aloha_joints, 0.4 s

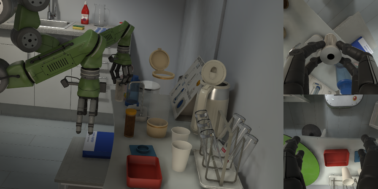R joints -8 -54 90 82 105 165 23, 355 -156 215, 0 0 -100, 0 100 0, 126, tips 18 -74 147, 18 74 147, -18 74 147, -18 -74 147. L joints 32 -8 69 52 120 148 45, 448 427 179, 0 -1 -100, -73 68 0, 22, tips 19 18 146, 18 -19 146, -18 -19 145, -18 20 146. Torso joints 731. Base. Camera 459 -1218 681, 6 95 -32, 99 -3 10
[0.561, -0.146, 1.196, 0.908, 2.098, 2.585, 0.779, 0.17, 0.019, 0.018, 0.146, 0.018, -0.019, 0.146, -0.018, -0.019, 0.145, -0.018, 0.020, 0.146, -0.146, -0.945, 1.572, 1.439, 1.831, 2.877, 0.406, 1.00, 0.018, -0.074, 0.147, 0.018, 0.074, 0.147, -0.018, 0.074, 0.147, -0.018, -0.074, 0.147, 0.731, 0.000, 0.000, 0.000]

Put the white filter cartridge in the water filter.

[0.552, 0.330, 0.808, 0.733, 2.245, 2.385, 0.939, 0.05, 0.018, 0.007, 0.141, 0.020, 0.000, 0.139, -0.016, -0.002, 0.139, -0.016, 0.001, 0.139, -0.146, -0.950, 1.573, 1.441, 1.831, 2.878, 0.406, 1.00, 0.018, -0.074, 0.147, 0.018, 0.074, 0.147, -0.018, 0.074, 0.147, -0.018, -0.074, 0.147, 0.731, 0.000, 0.000, 0.000]
